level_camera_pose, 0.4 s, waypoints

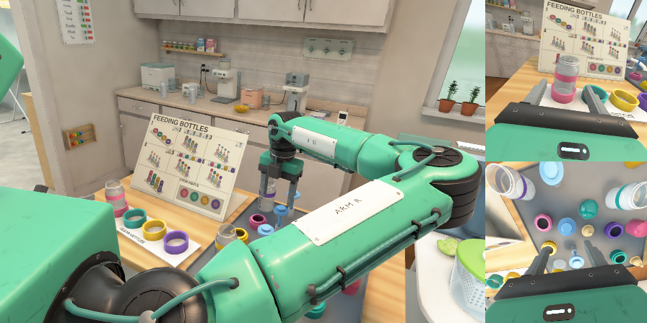R 122 423 694, 0 100 0, 83 0 -55, 72. L -411 512 745, 55 9 83, 83 1 -56, 76. Base. Camera 585, 3 42 91, 100 -6 0
R531606423500600500583500445072 L397628436555509583583501444076 B500500500

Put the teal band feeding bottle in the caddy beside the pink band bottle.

R571607415500600500583500445072
